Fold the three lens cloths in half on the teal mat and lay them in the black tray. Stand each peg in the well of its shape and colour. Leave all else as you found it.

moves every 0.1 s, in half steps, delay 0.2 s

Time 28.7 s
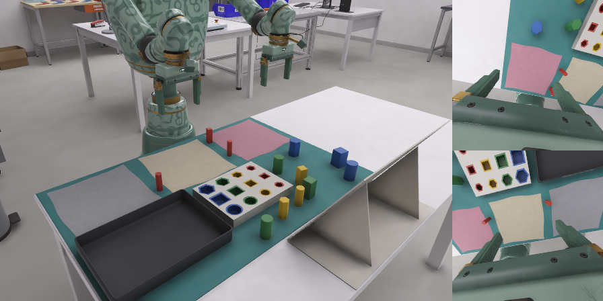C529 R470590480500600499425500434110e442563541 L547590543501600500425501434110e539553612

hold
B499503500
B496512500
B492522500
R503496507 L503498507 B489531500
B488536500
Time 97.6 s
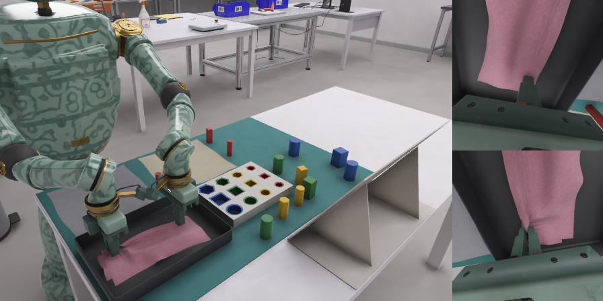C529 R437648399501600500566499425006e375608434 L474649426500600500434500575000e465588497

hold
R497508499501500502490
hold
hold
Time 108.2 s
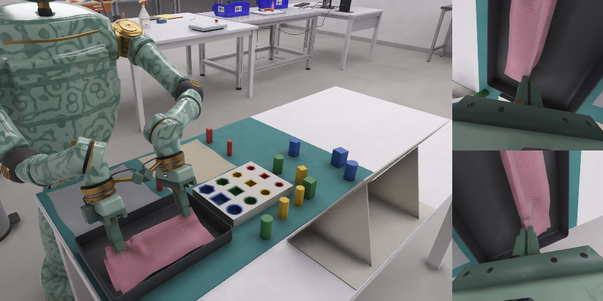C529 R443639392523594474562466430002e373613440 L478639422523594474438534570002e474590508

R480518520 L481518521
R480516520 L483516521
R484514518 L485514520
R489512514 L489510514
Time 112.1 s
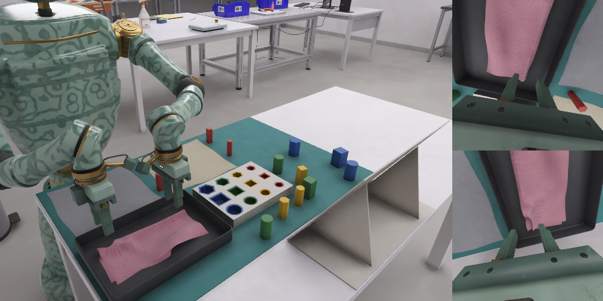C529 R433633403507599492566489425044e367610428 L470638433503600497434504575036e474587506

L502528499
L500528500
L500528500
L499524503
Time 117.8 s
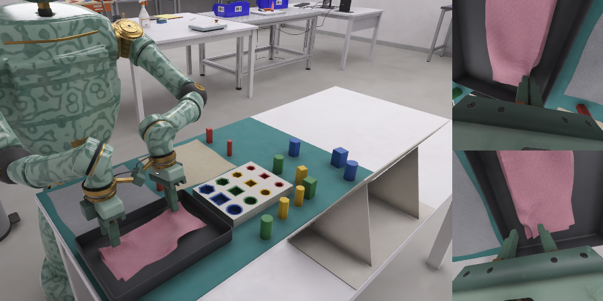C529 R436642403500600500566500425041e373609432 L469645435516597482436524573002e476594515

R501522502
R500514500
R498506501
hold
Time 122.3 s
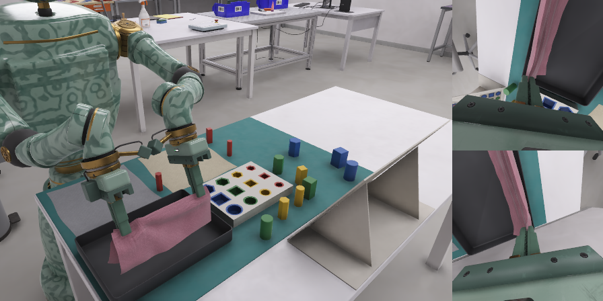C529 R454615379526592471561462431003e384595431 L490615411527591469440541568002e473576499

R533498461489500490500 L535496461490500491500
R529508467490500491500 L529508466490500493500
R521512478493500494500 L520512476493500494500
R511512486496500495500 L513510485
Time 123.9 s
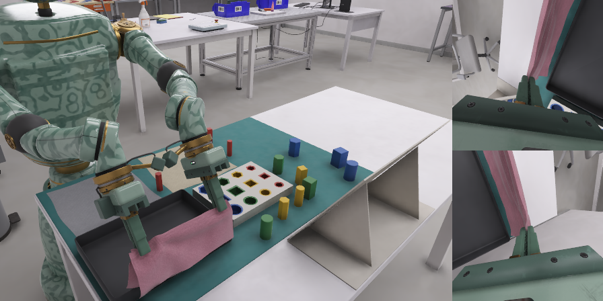C529 R465614366535585461556447436003e389586430 L501615398536585460444553564002e465571490

hold
hold
R498504501 L498504501
R496512502 L497512503501500502500
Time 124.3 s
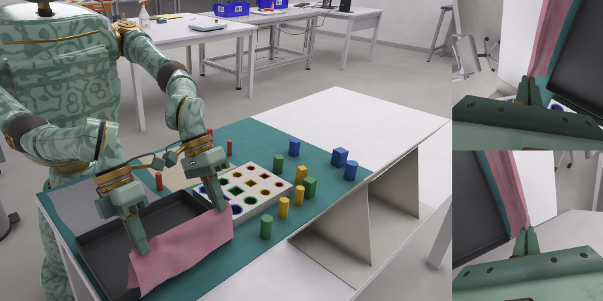C529 R465614366535585461556447436003e389586430 L501615398536585460444553564002e465571490

R495520504501500502500 L495520504
R496524506 L496526506
R495528509501500502500 L495528509501500502500
R491528510503500501500 L491528510503500501500
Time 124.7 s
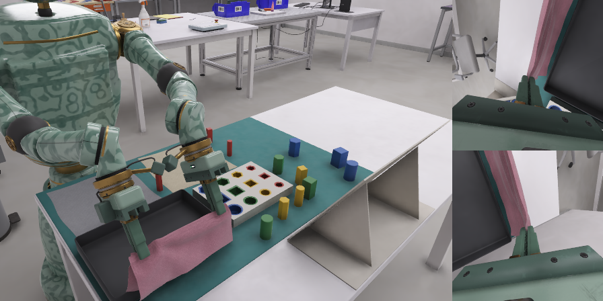C529 R465618367534585461556448436003e389587430 L500618398535585461444552564002e465572490

R485524515503500503500 L485524515503500503500
R481520521504500505500 L481518521504500505500
R478514525504500505500 L479516527504500505500
R476512526506500504500 L477514528506500504500
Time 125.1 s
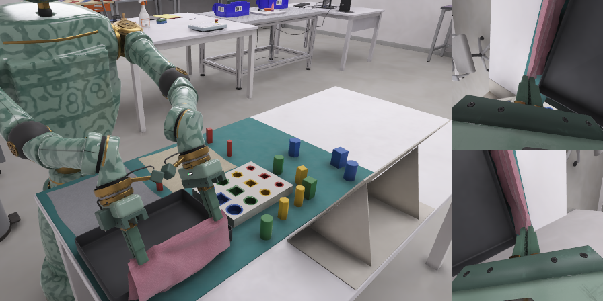C529 R462624369533587463557450435003e388591432 L498624401533587462443550565002e466576492

R476514526506500504500e482528504 L476514526506500504500
R476514526504500505500 L476512526507500506500
R476514526505500507500 L479516527507500506500
R476516526507500506500 L478516525507500506500
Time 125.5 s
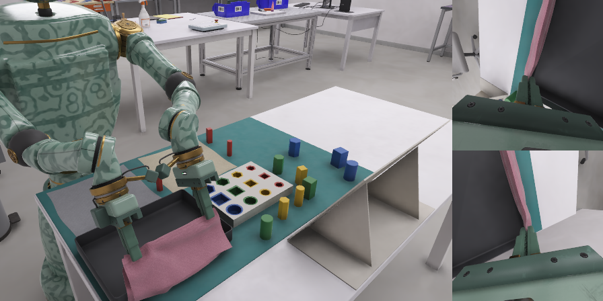C529 R458627375530589466559454433003e385597434 L493627406531589466441546567002e469580497

R476518526507500506500 L478516525507500506500e511508515
R478516525507500506500 L476516526505500507500e512508517
R478516525506500504500 L478518525504500505500
R478518525504500505500 L478518525506500504500
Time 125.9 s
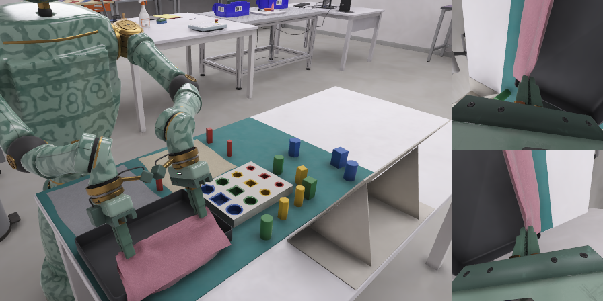C529 R452631381526592470561460431003e381604436 L488631412526592470439540569002e472584501

R478522525504500505500 L478520525
R481522521503500503500 L481522521503500503500
R481522521503500503500 L482522523503500503500
R481522521 L481522521503500503500
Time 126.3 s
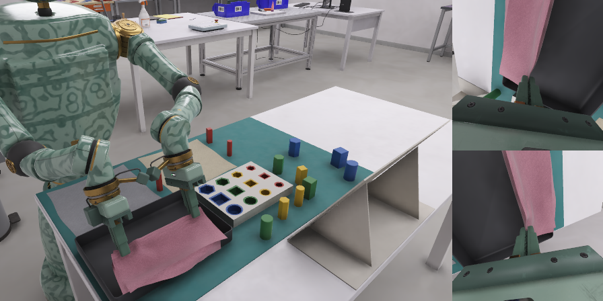C529 R448635385524593473562464430003e379607438 L484635417525593473439537570002e472586503

R481522521e479522507 L481522521
R481520521501500502500e479522507 L481520521501500502500
R479520522 L479520522
R479518522 L482520523
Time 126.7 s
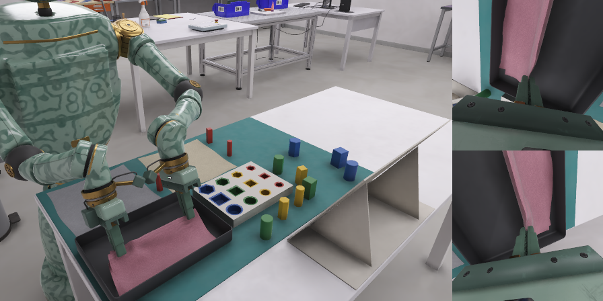C529 R444640390523594474562465430003e375612441 L480640421523594474438535570002e473590507

R481516521 L482518523
R484516518 L482514519
R487512515 L487512515
R491508508 L493508510
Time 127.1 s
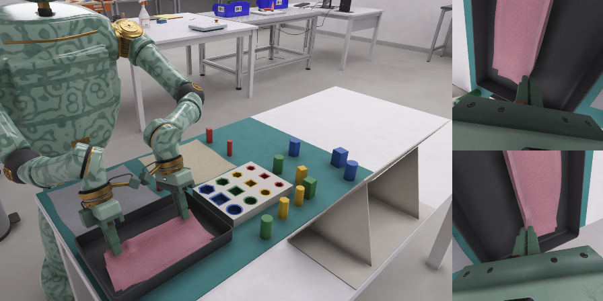C529 R441644394523594474562466430003e371617444 L476644426523594474438535570002e474593511

L497502503
hold
hold
L498498501
R499498503500500500505 L498498501500500500505
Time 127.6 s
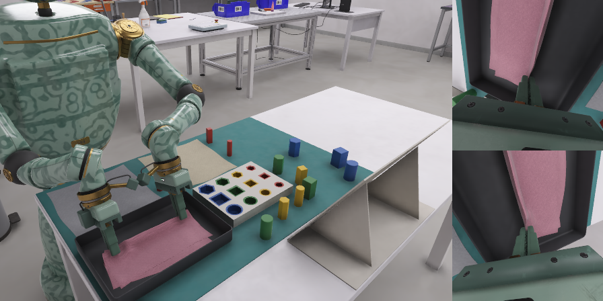C529 R439645396523594474562466430003e369619446 L475646427523594474438534570002e474595513

R497498503503500501500 L497498503503500501500
R496498506503500503510 L496498506503500503511
R492498508506500504500 L492498508506500504500
R490498511508500508513 L490498511508500508513
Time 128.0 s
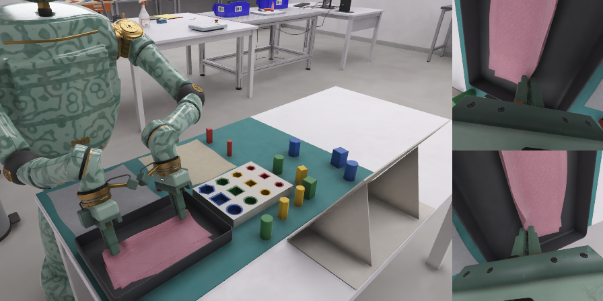C529 R439645396522594475562467429015e369619446 L475646428522594475438533571015e474595512

R489498514508500508500 L486496513508500509500
R489498514510500509512 L489496514510500509512
R487498515510500509500 L487498515510500507500
R487496515510500509505 L487496515510500507505
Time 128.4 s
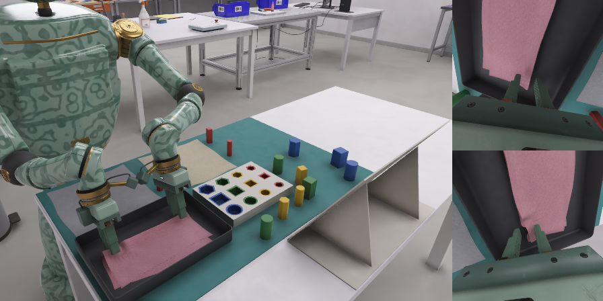C529 R437645398517597480564474428040e369618444 L472645430517597480436526572040e474594512

R490490511508500508500 L490490513508500508500
R491482508507500506500 L493482510508500508500
R492476506506500504500 L494476507507500506500
R495468504504500505500e495484465 L493470505
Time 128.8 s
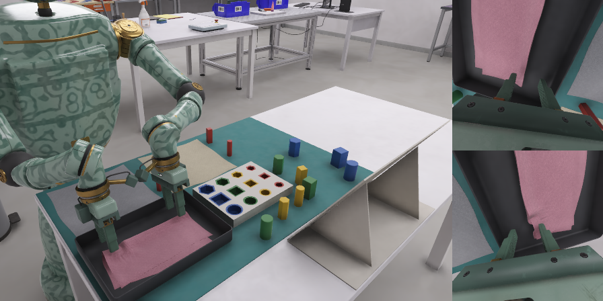C529 R434644401512598487565482426045e369617440 L470644433512598486435518574046e475593511

R495466504504500505500 L493468505503500503500
R495466502503500503500 L495468504504500505500
R495468502505500502500 L496468502
R495472502 L495472502503500503500
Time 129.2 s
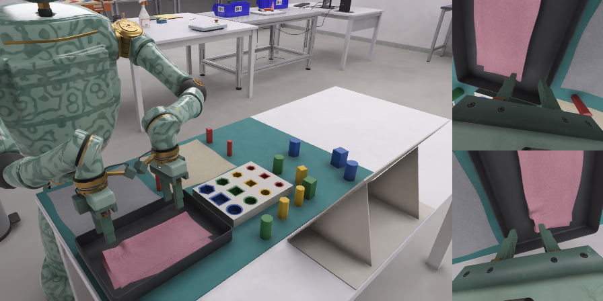C529 R433637402508599490565487426045e368614434 L469638434509599490435514574046e476590510

R496480502503500503500 L496478502
R499486503 L498486501503500501500
hold
hold
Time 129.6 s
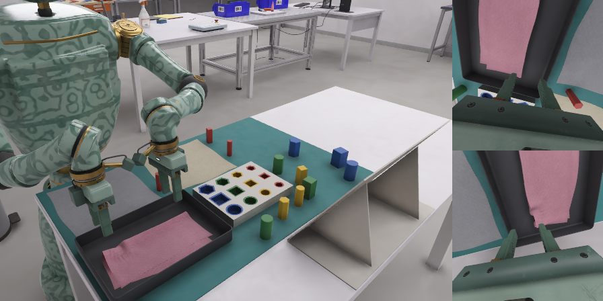C529 R432632402507599492566490425045e367610428 L468633434507599492434511575046e477586509

hold
R503500497500500500495
R508502492499500498482
R516504486
R521508482497500499485
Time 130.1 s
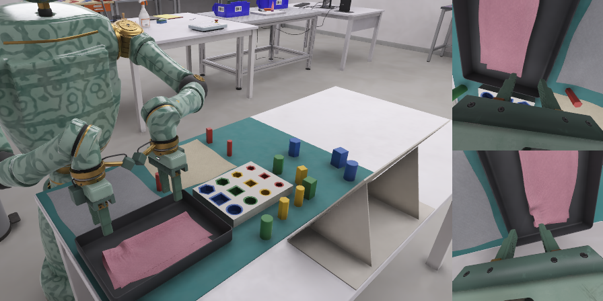C529 R433632402507599493566490425040e368609428 L468632434507599492434511575046e477586509

R523506479
R523506479497500497488
R525508478
R523512479497500497500
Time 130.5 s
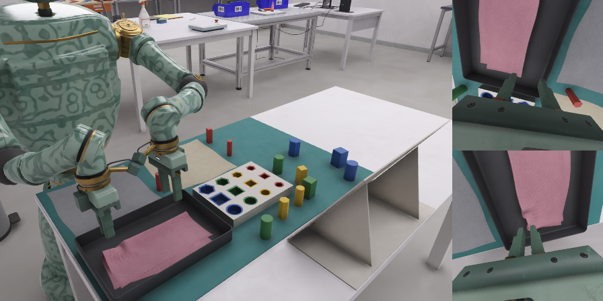C529 R437633398507599492566489425012e373608431 L468632434507599492434511575046e477586509

R520518480494500496500
R515524485494500496500
R512528488496500495500
R509530490e501504508
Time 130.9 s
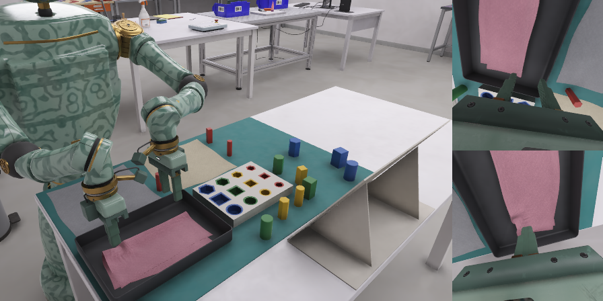C529 R442636393509599490565486426000e378606435 L468632434507599492434511575046e477586509

R503532497e497508508
R495532504e494512511
R489524514501500502500e490514511
R482514519503500503500
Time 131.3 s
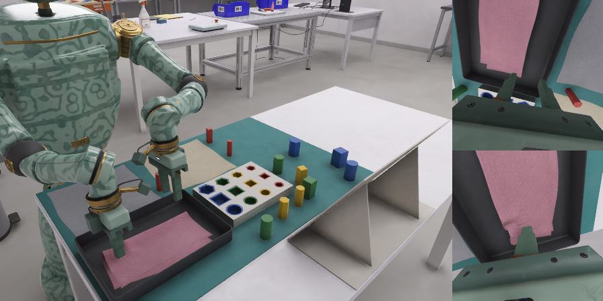C529 R444643391511599488565484426000e379607437 L468632434507599492434511575046e477586509

R478508525507500506500
R475504528508500508500
R473502529508500508500
R473500529508500508500
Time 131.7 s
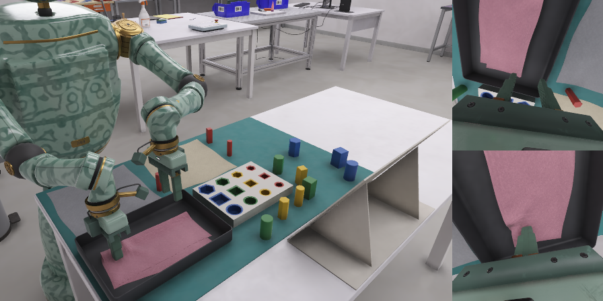C529 R440647395509599491566487426000e376610439 L468632434507599492434511575046e477586509

R476494526508500508500
R481488521507500506500
R487478515
R493468510
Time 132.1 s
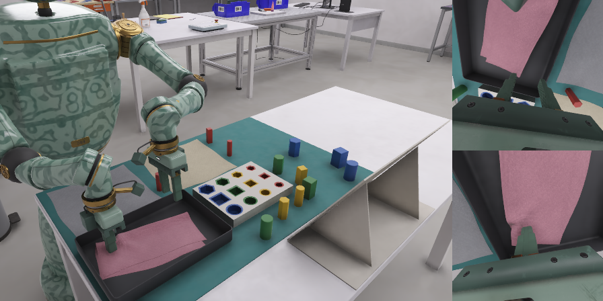C529 R435647401503600496566495425000e373612438 L468632434507599492434511575046e477586509

R496464506
R493464505500500500514
R491466508
R490468511500500500520
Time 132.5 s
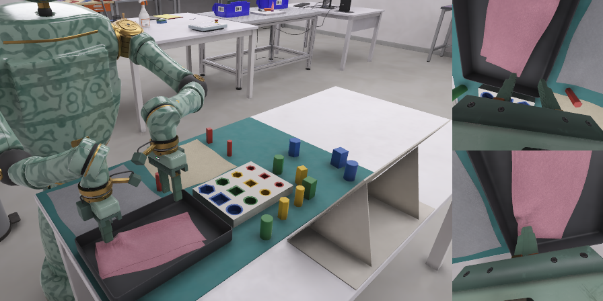C529 R433641403502600497566496425000e371612434 L468632434507599492434511575046e477586509

R490470511e480488465
R491472510499500498505e482486464
R494478507e485488472
R493486505e489490481
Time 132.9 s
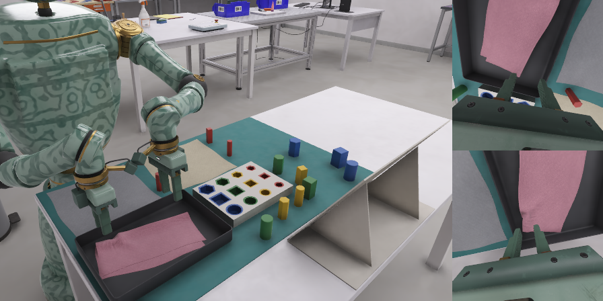C529 R431635405503600496566496425025e367610428 L468632434507599492434511575046e477586509

hold
R498498501
hold
hold
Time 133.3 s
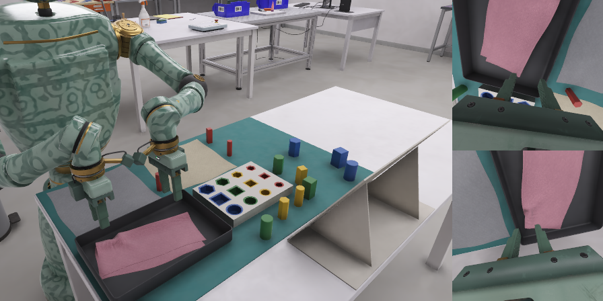C529 R430632406503600496566495425030e365608424 L468632434507599492434511575046e477586509

R492498508500500500503 L489498509
R482496514500500500508 L478496519501500502500
R470494522 L465494531503500503500
R462494528500500500514 L454494540503500503503
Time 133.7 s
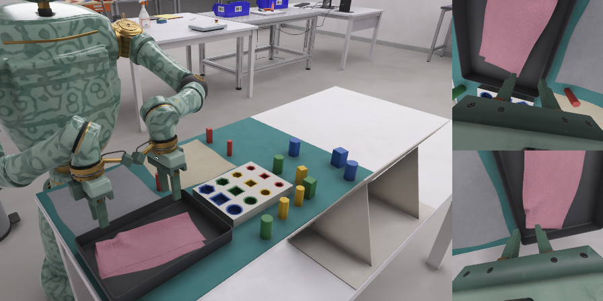C529 R429631408503600496566495425030e363608422 L466632436507599492434510575046e478586510

R456494535 L448494547503500503500
R451496539503500501503 L443496549506500504500
R450500541 L444498551
R449504544 L446504552504500505500
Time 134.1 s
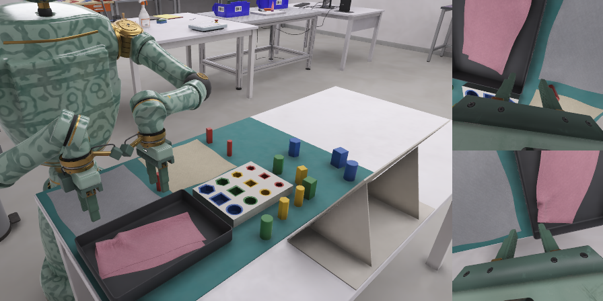C529 R421631414504600496566494425047e355608418 L457631443505600494434508575049e480586513

R448510547503500503500 L450510555504500505500
R448514551 L450514555506500504500e503512516
R449516553504500505500 L450518555
R449518553504500505500 L452520554503500503500
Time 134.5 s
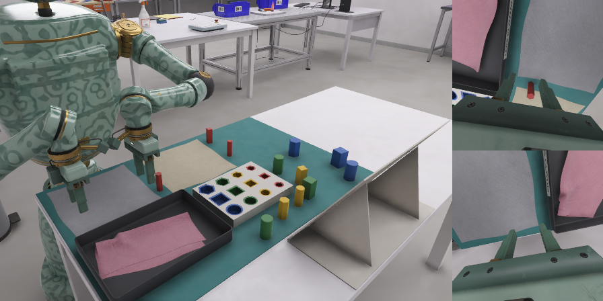C529 R410632423503600497566496425047e346608415 L446632454503600497434504575049e482586516

R450524550503500503500 L453524553504500505500
R455528546503500503500 L458528549
R464536538 L468536540
R473540529 L476540530503500501500
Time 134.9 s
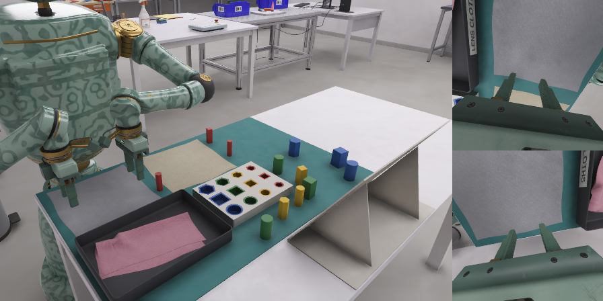C529 R400637434501600499566499425047e337612416 L436637465501600499434501575049e482589520

R482534519 L483534521
R490524511 L489524514e490524511
R496512506 L496512506
R499504503
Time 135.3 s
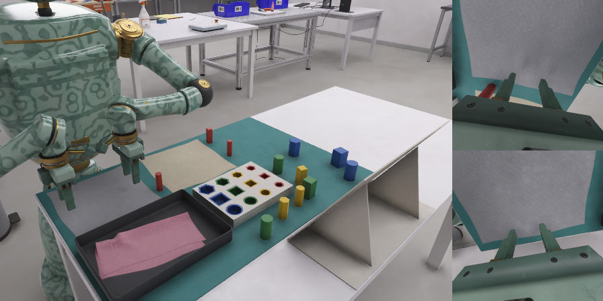C529 R395645439500600500566500425047e330618423 L431645472500600500434500575049e480595524

L500500500
hold
R498500501 L498500501
R498504501 L498504501
R498510501e496504502 L498510501
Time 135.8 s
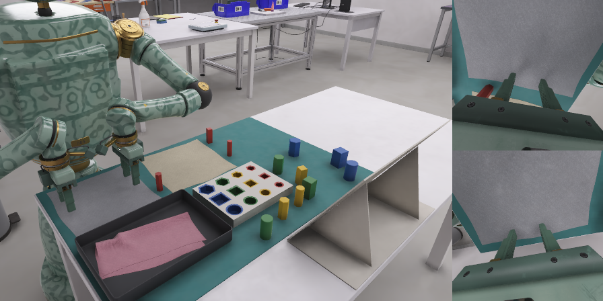C529 R394646439500600500566500425047e330619424 L431646472500600500434500575049e480596524

R499516503e494506507 L500516500
R499520503 L501520502
R499516503 L499516503
R500510500 L498512501
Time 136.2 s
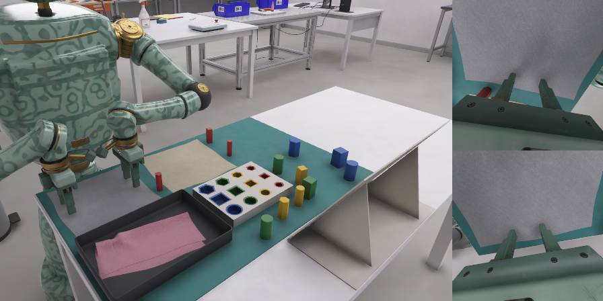C529 R394648439500600500566500425047e329620424 L431649472500600500434500575049e479598525

R500506500 L498508501500500500497
hold
hold
hold
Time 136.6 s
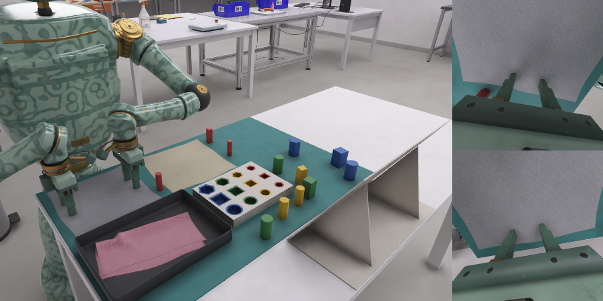C529 R394650440500600500566500425047e328621426 L431650472501600500434500575047e479599525

hold
R500508500502500499496 L498508501500500500496
R500508500502500499490 L498508501500500500490
L500508500501500502494
R500508500501500502496 L500508500501498502497
L500508500
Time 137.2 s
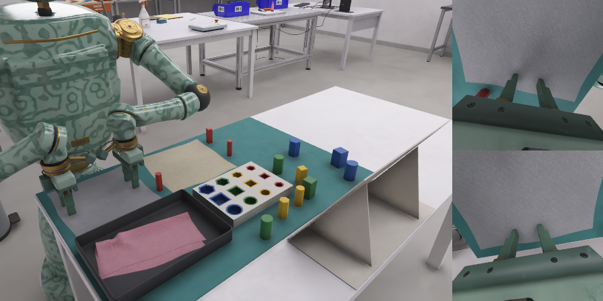C529 R394650440501600500566500425039e328621427 L431650472501600500434500575039e479599525

L498508501500500500500
hold
R498508501500500500495 L500508500501500502494
L500506500
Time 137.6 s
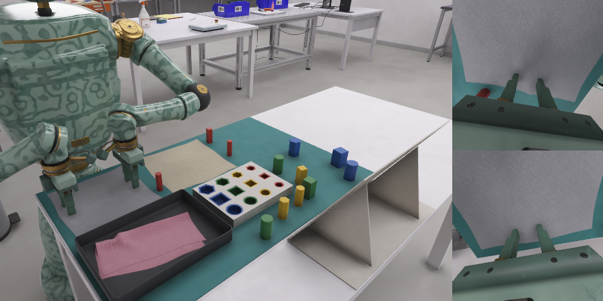C529 R394650440500600500566500425036e328621426 L431650472501600500434501575037e479599525

R500508500503500501495 L500506500500500500495
hold
R498508501500500500495 L499506503500500500495
R498508501
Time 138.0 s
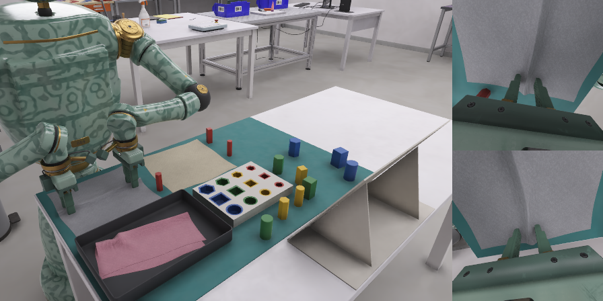C529 R394650440500600500566500425028e328621426 L431650472500600500434500575028e479599525

R498508501501500502495 L500506500501500502495
hold
R500506500502500499494 L500506500500500500495
hold
